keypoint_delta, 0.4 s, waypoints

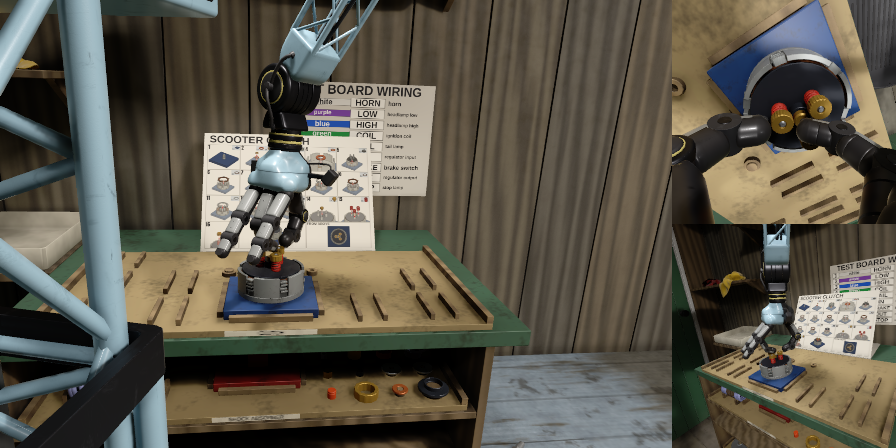R -93 295 853, -5 99 -10, -43 -11 -90, 21, tips 0 -23 158, 30 123 159, 0 21 161, -30 122 159. Camera 405, 1 28 96, 100 -4 0

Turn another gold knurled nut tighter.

R495492492494498520530503503t500500500i500502498m500500499r500502498
